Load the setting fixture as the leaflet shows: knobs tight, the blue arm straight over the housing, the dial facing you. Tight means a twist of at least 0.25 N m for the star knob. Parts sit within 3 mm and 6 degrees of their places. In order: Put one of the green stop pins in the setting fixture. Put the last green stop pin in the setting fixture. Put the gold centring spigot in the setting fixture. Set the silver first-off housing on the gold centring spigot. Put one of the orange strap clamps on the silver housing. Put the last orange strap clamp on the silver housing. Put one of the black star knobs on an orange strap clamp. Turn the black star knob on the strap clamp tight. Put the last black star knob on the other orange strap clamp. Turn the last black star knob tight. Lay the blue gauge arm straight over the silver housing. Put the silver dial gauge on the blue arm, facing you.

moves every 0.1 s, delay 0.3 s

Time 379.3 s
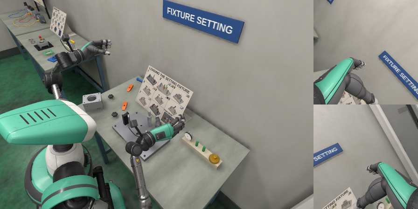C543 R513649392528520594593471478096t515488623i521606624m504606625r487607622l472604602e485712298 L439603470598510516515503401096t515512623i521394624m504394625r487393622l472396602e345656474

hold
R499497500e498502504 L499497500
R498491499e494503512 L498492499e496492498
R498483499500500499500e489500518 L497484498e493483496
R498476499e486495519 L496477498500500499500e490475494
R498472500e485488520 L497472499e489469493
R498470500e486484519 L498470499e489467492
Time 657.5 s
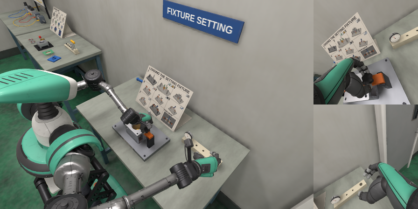C543 R549667356509565576599500488044t515517624i524576625m507577625r490540566l479539559e447620282 L484701416500600500446500416030t515476624i524431626m506430625r490460560l478460554e414646459

L499500500499555500500
L500500500500557500500
L500500500500558500500r500498499
L500500500500557500500e475508524
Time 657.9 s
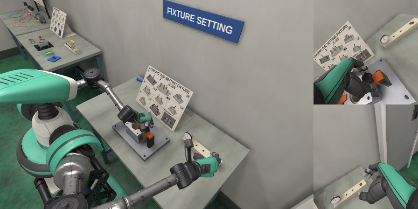C543 R549667356509565576599500488044t515517624i524576625m507577625r490540566l479539559e447620282 L484701416500600501421500438030t515476624i525432626m506430625r490459557l478458552e409648467

L500500501499553500500
L500500501499551500500
L500500501499550500500
L500500501500550500500
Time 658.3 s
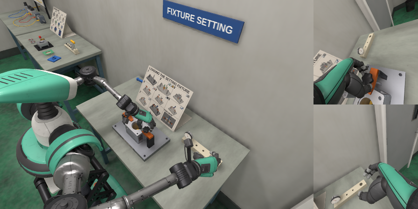C543 R549667356509565576599500488044t515517624i524576625m507577625r490540566l479539559e447620282 L484701416499600501401499512030t515476624i525432626m506430625r490457556l478458551e399651479

L501500500500551500500e518514483
L501500500500554501500
L501500500500556501500
L500500500500558501500e535490456
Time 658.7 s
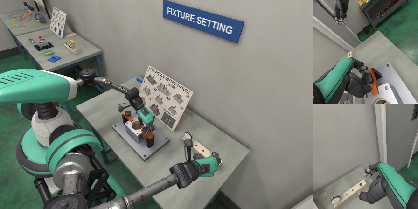C543 R549667356509565576599500488044t515517624i524576625m507577625r490540566l479539559e447619282 L484701416500600501438499578030t515476624i525432626m506431625r490457556l478458551e400659478

L500500500500556500500e537480449
L501500500500554500500
L500500499500542500500t501484496i498509498m500507498
L500500499501522501500t499500500i500501500m500501500
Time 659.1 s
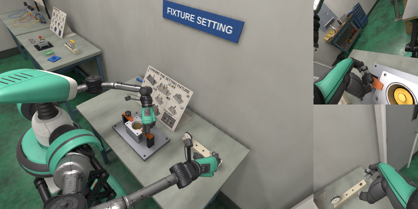C543 R549667356509565576599500488044t515517624i524576625m507577625r490540566l479539559e447620282 L484701416500600500500500600030t516476624i525432625m506431625r490457556l478458551e409659467

Lt499501500i500499500m500499500
L500500500501501500500t499501500i500498500m500498500
Lt499501500i500498500m500497500
Lt499501500i500497500m500497500
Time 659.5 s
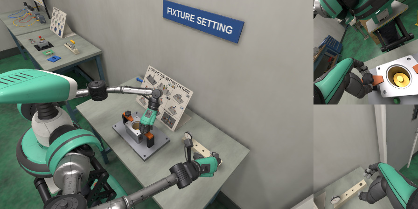C543 R549667356509565576599500488044t515517624i524576625m507577625r490540566l479539559e447620282 L484701416500600499554501584031t517478624i525432626m506431625r490457556l478458551e419654447

Lt499507500i500491500m500492500r500502504l501502502
Li499492500l500501503
Lt499504500m500496500r500502507l501502506
Ll500501504
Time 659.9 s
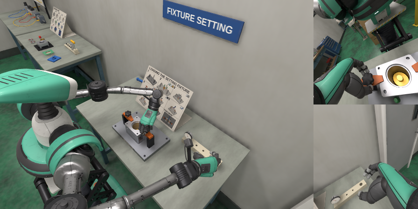C543 R549667356509565576599500488044t515517624i524576625m507577625r490540566l479539559e447620282 L484701416500600500554500584037t516480624i525429626m506428625r490457556l478458551e419654447

L500499501500490500500r500500504e494498516
L500500501500472500500r500500502l500500502e483497542
L499501502500456500500r500500502
L498501501499447500500
